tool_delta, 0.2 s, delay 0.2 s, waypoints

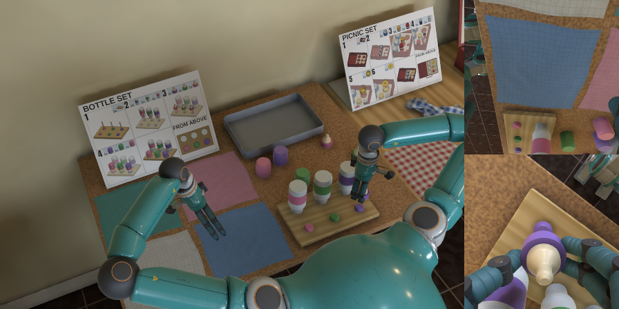R 326 1297 1039, 1 100 0, -49 1 -87, 32, tips 0 -25 145, 12 26 146, -12 23 146. L -137 1212 907, 28 95 13, -43 0 90, 126, tips 0 75 145, 12 -74 147, -12 -74 147. Base. Camera 1405, -4 73 68, 100 6 0

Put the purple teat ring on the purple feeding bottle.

R499500531500500500486t500519493i500486496m500486496 L500500500 B500500500
